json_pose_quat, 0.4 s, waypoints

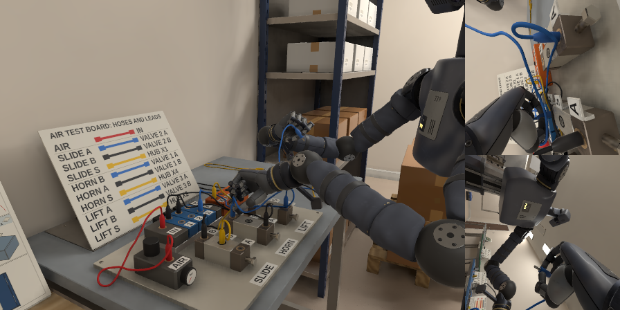R 440 -65 1052, -11 99 -6, -76 -5 64, 0, tips 18 36 105, 19 56 107, 7 45 63, -10 43 56, -22 42 51. L 602 182 910, 72 33 -61, -42 91 -2, 0, tips 16 -36 106, 18 -57 109, 7 -45 63, -10 -42 56, -22 -41 51. Base. Camera 448 938 1251, 18 -95 -25, -98 -19 0
{"right": {"position": [0.440, -0.065, 1.052], "rotation": [0.254, -0.342, 0.641, 0.638], "gripper": 0.000, "thumb": [0.018, 0.036, 0.105], "index": [0.019, 0.056, 0.107], "middle": [0.007, 0.045, 0.063], "ring": [-0.010, 0.043, 0.056], "little": [-0.022, 0.042, 0.051]}, "left": {"position": [0.602, 0.182, 0.910], "rotation": [0.435, -0.199, 0.874, 0.088], "gripper": 0.000, "thumb": [0.016, -0.036, 0.106], "index": [0.018, -0.057, 0.109], "middle": [0.007, -0.045, 0.063], "ring": [-0.010, -0.042, 0.056], "little": [-0.022, -0.041, 0.051]}, "base": [0.000, 0.000, 0.000]}

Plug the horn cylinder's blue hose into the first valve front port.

{"right": {"position": [0.442, -0.064, 1.051], "rotation": [0.254, -0.341, 0.642, 0.638], "thumb": [0.021, 0.053, 0.096], "index": [0.024, 0.036, 0.093], "ring": [-0.011, 0.043, 0.056], "little": [-0.022, 0.042, 0.050]}, "left": {"position": [0.601, 0.186, 0.893], "rotation": [0.428, -0.199, 0.877, 0.093], "thumb": [0.020, -0.055, 0.093], "index": [0.024, -0.036, 0.093], "ring": [-0.010, -0.042, 0.057], "little": [-0.021, -0.041, 0.052]}}
